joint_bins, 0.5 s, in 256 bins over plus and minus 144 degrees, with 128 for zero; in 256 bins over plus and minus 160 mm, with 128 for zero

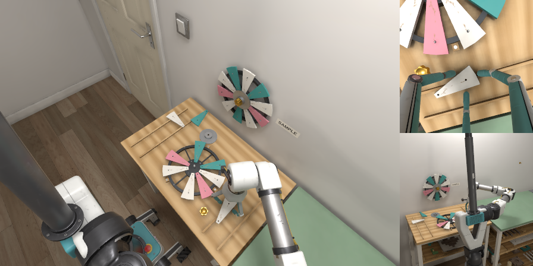R joints 103 65 -82 118 -87 97 -78, 470 -242 25, 1 0 -100, 65 -76 1, 58, tips 0 -35 200, 31 18 200, -31 18 199. Torso joints 183. Camera 223 -313 867, 40 39 -83, 71 -71 1

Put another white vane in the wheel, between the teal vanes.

127 128 128 128 128 127 128 85 128 128 128 128 128 128 128 128 128 128
